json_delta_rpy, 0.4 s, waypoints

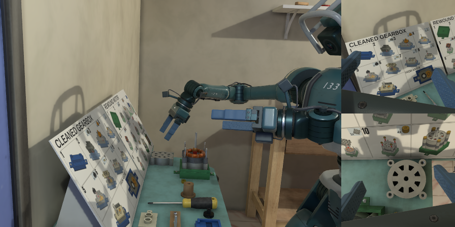R 563 -301 125, 51 5 -86, 9 -100 0, 106. L 476 220 297, 89 -45 -7, -44 -81 -38, 110. Base. Camera 670 921 453, -10 -98 -20, -99 9 4

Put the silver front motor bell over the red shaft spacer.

{"right": {"position": {"x": 8.2, "y": -8.4, "z": -55.6}, "rotation": {"roll": 0.0, "pitch": -0.6, "yaw": -1.7}}}
